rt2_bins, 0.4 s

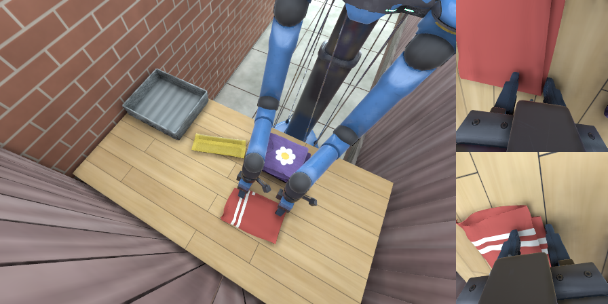R 592 -100 21, 27 0 -96, -96 0 -27, 43. L 580 77 21, 27 0 -96, -96 0 -27, 43. Base. Camera 821 -20 977, -35 -23 -91, -50 87 -3

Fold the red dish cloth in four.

0 128 128 127 128 128 128 176 128 128 127 128 128 128 177 128 128 128
